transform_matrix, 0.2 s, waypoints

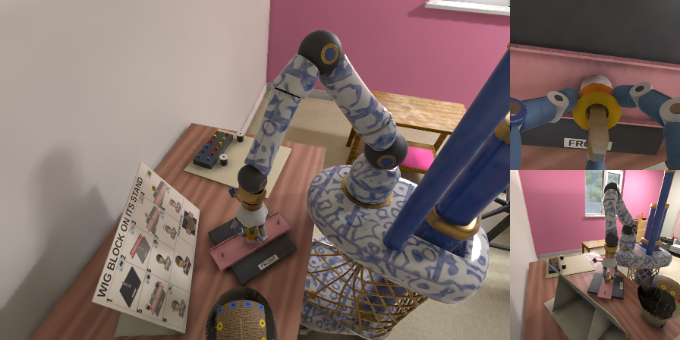R 306 300 64, 0 -1 -100, -71 -70 1, 33, tips 0 -23 146, 22 12 146, -21 13 146. Base. Camera 51 697 823, 37 -59 -71, -84 -55 2
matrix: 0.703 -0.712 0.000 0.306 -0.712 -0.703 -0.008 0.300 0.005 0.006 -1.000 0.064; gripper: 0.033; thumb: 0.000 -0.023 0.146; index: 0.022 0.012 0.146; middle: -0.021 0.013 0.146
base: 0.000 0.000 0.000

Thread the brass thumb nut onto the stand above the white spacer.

matrix: 0.308 -0.951 -0.004 0.307 -0.951 -0.308 -0.007 0.299 0.006 0.006 -1.000 0.064; gripper: 0.019; thumb: 0.000 0.004 0.131; index: -0.012 -0.009 0.120; middle: 0.012 -0.005 0.123
